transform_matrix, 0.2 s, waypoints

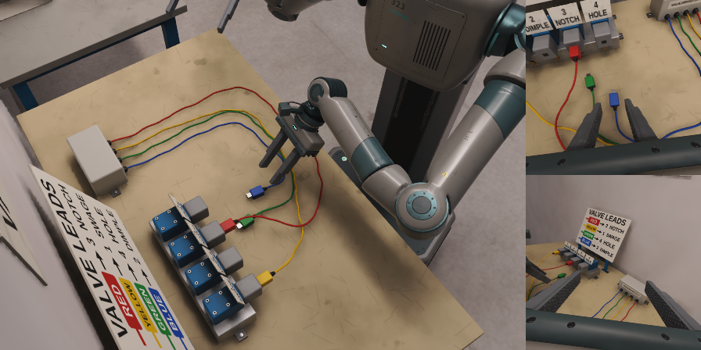R 337 -490 1125, 93 23 -28, 26 -96 8, 128. L 479 -158 903, 52 -24 -82, -43 -90 0, 46. Camera 1082 282 2044, -43 -33 -84, -59 80 -1
right matrix: 0.256 0.262 0.931 0.337 0.146 -0.962 0.230 -0.490 0.956 0.077 -0.284 1.125; gripper: 0.128
left matrix: 0.743 -0.427 0.516 0.479 -0.350 -0.904 -0.243 -0.158 0.570 0.000 -0.822 0.903; gripper: 0.046

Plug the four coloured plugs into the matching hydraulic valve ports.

right matrix: 0.255 0.262 0.931 0.337 0.147 -0.962 0.230 -0.491 0.956 0.078 -0.284 1.125
left matrix: 0.745 -0.424 0.514 0.501 -0.349 -0.905 -0.241 -0.172 0.568 0.000 -0.823 0.863
